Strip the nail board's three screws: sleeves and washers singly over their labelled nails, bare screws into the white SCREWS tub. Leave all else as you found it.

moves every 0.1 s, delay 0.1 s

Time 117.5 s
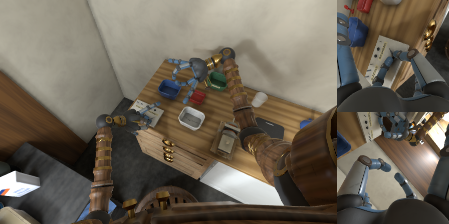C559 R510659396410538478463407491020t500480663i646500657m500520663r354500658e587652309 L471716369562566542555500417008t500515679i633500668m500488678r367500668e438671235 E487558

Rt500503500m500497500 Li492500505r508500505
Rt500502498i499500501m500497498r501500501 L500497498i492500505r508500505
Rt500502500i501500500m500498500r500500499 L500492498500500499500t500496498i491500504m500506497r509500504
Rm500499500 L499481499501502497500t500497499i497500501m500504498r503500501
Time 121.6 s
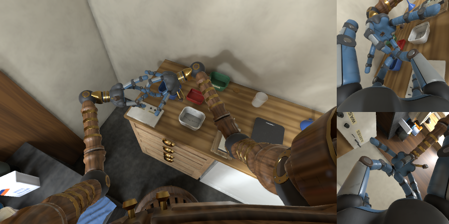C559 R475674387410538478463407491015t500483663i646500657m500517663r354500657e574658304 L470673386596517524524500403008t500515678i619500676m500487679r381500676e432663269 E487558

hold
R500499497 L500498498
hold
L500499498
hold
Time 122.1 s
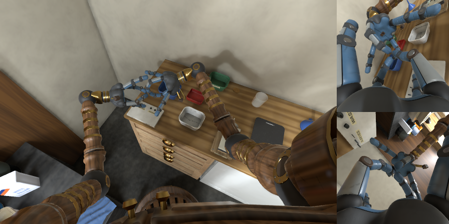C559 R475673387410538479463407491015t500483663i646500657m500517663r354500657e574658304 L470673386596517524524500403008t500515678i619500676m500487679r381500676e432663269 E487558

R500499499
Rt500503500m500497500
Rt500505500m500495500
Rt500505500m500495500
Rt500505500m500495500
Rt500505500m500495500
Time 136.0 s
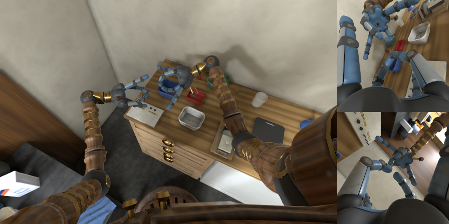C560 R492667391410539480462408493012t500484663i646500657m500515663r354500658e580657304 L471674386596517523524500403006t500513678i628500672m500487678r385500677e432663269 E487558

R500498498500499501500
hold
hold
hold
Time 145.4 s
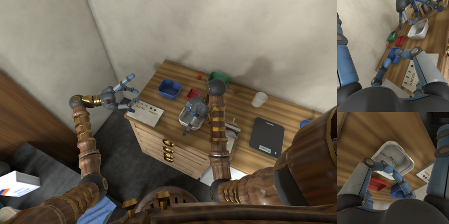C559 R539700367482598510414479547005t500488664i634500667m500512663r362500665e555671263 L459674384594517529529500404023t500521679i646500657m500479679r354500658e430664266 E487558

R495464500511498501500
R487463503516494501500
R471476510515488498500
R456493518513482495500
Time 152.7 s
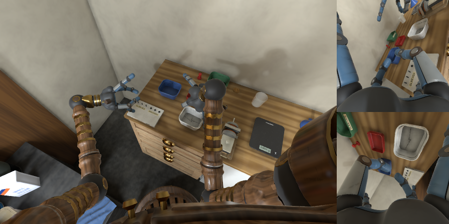C559 R536675373491589544407508465021t500480663i646500658m500520663r354500657e545670255 L459674384594517529529500404023t500521679i646500657m500479679r354500658e431664266 E487558

hold
hold
hold
hold
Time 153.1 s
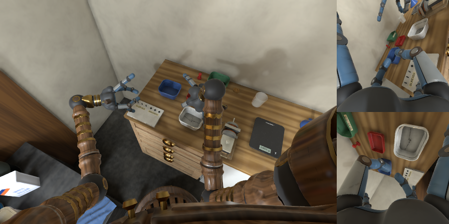C559 R536675373492589544407509465021t500480663i646500658m500520663r354500657e545670255 L459674384594517529529500404023t500521679i646500657m500479679r354500658e431664266 E487558

hold
hold
hold
hold
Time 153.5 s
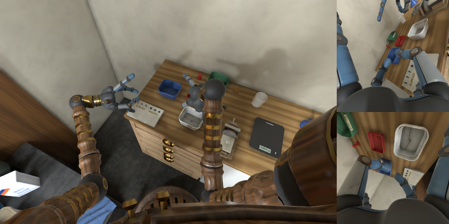C559 R536675373492589544407509465021t500480663i646500658m500520663r354500657e545670255 L459674384594517529529500404023t500521679i646500657m500479679r354500658e431664266 E487558

done
